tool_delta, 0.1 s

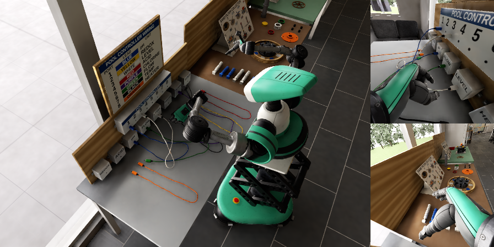R 288 1090 1437, -60 71 36, 52 0 85, 96, tips 15 -12 123, 21 106 124, 4 106 125, -13 107 122, -28 104 102. L -86 1246 1008, -56 77 31, 49 0 87, 13, tips 15 -27 125, 15 -67 126, 6 -43 74, -10 -40 66, -22 -39 60. Base. Camera 1353, 0 79 61, 100 0 0

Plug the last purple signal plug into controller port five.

R500500500t500500500i500500500m500500500r500500500l500500500 L477500487502500498492t500495500i500506500m500500499r500500500l500500500 B500500500
